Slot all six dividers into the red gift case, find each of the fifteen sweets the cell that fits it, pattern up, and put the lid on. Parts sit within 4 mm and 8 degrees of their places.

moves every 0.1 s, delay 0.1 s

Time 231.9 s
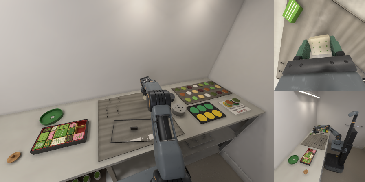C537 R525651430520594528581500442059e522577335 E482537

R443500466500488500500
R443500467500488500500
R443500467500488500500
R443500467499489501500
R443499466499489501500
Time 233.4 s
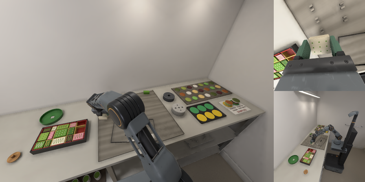C537 R435650380500594535600500500059e488564308 E482537

R444500467500489500500
R446500468500489500500
R453501472500490501500
R463504478500492501500
R476508486
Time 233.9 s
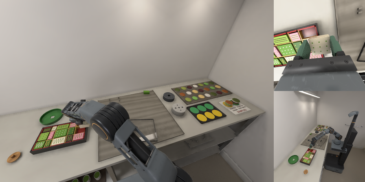C537 R407650364493594535598500520059e476571303 E482537

R487510493
R495507498
hold
hold
hold
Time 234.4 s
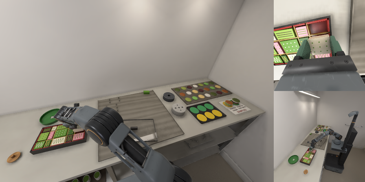C537 R400654360492594534597500523059e472575302 E482537

R501500500500499500500
hold
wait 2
R500503499
R500507498
R500511498
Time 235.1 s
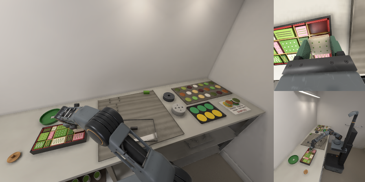C537 R400655360491594534597500524059e472575302 E482537

R500511500
R500510500
R500508500
R501505500
hold
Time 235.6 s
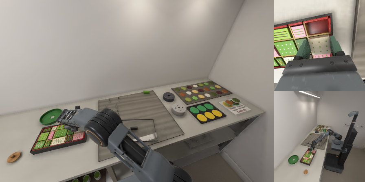C537 R400660359492594534597500524059e471577302 E482537

hold
R500500500
hold
hold
R500500500500499500507
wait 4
